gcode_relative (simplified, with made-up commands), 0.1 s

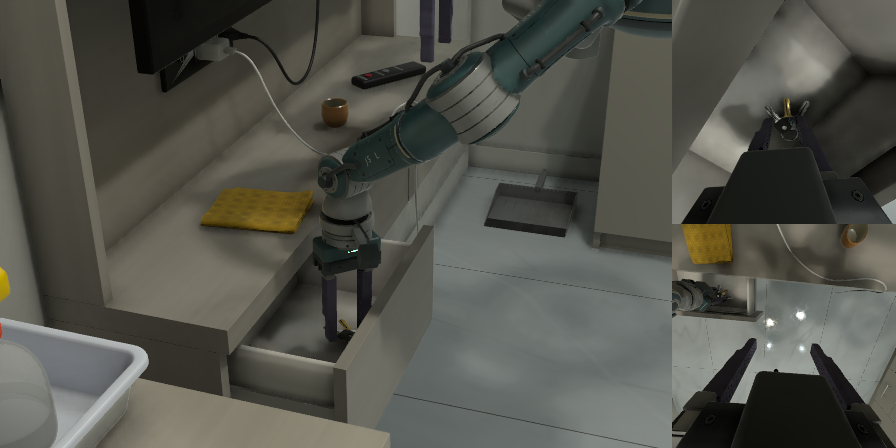R 294 16 349, 0 0 -100, 0 -100 0, 80. L 341 275 28, 2 1 -100, -71 -71 -2, 36. Camera -57 1306 762, 33 -82 -46, -93 -35 -3

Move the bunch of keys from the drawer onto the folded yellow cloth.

T2 G91 G1 X1.4 Y-1.4 Z22.3 A-0.4 B-0.6 C0.5 S25.6
